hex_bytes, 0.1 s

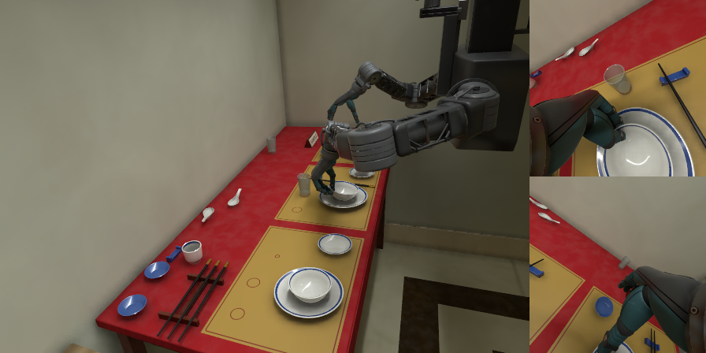R 291 498 1502, 0 100 0, -93 0 38, 96, tips 15 -12 123, 21 106 124, 4 106 125, -13 107 122. L 169 626 1131, 37 93 -4, 92 -37 -11, 0, tips 17 -40 124, 23 -52 125, 5 -51 125, -12 -45 119. Base. Camera 1435, -5 44 90, 99 11 0

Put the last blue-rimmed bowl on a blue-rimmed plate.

8008008008008008000008008008008008008008008008008008008008007FC80E80B7FB7FEFFF800800800800800800800800800800800800800800800
